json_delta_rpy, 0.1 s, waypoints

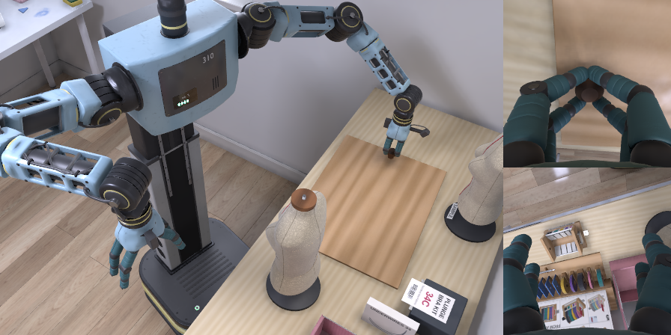R 409 -345 1185, 0 0 -100, 0 100 0, 112, tips 19 -66 131, 19 66 131, -19 66 131, -19 -66 131. L 393 571 853, 1 0 -100, 37 -93 0, 0, tips 20 7 129, 19 -6 130, -19 -9 131, -19 14 131. Base. Camera 924 -525 1996, -51 45 -74, 66 75 0

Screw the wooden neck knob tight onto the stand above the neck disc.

{"right": {"position": {"x": -0.2, "y": 0.0, "z": 0.1}, "rotation": {"roll": 0.0, "pitch": -0.1, "yaw": 0.0}}, "left": {"position": {"x": 1.5, "y": -10.7, "z": 18.7}, "rotation": {"roll": -0.3, "pitch": 0.6, "yaw": -0.2}, "thumb": {"thumb_x": -1.2, "thumb_y": -4.9, "thumb_z": -2.2}, "index": {"index_x": 0.0, "index_y": 10.7, "index_z": -5.4}, "middle": {"middle_x": 0.0, "middle_y": 12.7, "middle_z": -6.3}, "ring": {"ring_x": 0.0, "ring_y": -13.7, "ring_z": -5.7}}, "base": {"forward": 0.1, "left": 0.4, "turn_left": 0.0}}
